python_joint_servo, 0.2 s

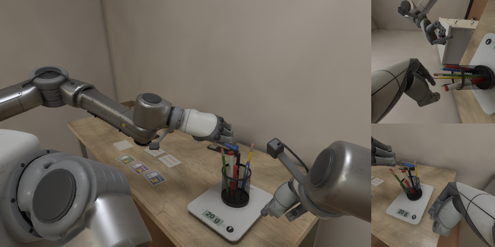R joints -44 41 85 121 -84 98 -151, 174 -544 921, 22 50 -84, 76 -62 -17, 0, tips 22 48 87, 18 52 135, 7 47 80, -11 43 71. L joints 111 -1 -88 92 12 -23 45, 363 -477 991, 53 -62 -59, 62 75 -24, 11, tips 15 -31 134, 17 -69 135, 7 -48 71, -11 -46 63. Torso joints 557. Camera -180 -421 1255, 93 10 -35, 9 -100 -4
right.servo_j([-0.763, 0.712, 1.475, 2.104, -1.464, 1.708, -2.630])
right.gripper.move(0.000)
right.move_thumb(0.022, 0.048, 0.087)
right.move_index(0.018, 0.052, 0.135)
right.move_middle(0.007, 0.047, 0.080)
right.move_ring(-0.011, 0.043, 0.071)
left.servo_j([1.931, -0.010, -1.533, 1.608, 0.210, -0.393, 0.779])
left.gripper.move(0.011)
left.move_thumb(0.015, -0.031, 0.134)
left.move_index(0.017, -0.069, 0.135)
left.move_middle(0.007, -0.048, 0.071)
left.move_ring(-0.011, -0.046, 0.063)
torso.move(0.557)

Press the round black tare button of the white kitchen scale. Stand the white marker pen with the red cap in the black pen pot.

right.servo_j([-0.763, 0.712, 1.476, 2.105, -1.464, 1.708, -2.629])
right.move_thumb(0.023, 0.048, 0.087)
right.move_middle(0.007, 0.047, 0.081)
left.servo_j([1.984, 0.084, -1.521, 1.711, 0.246, -0.400, 0.801])
left.gripper.move(0.012)
left.move_index(0.017, -0.070, 0.135)
left.move_middle(0.007, -0.046, 0.075)
left.move_ring(-0.011, -0.045, 0.069)
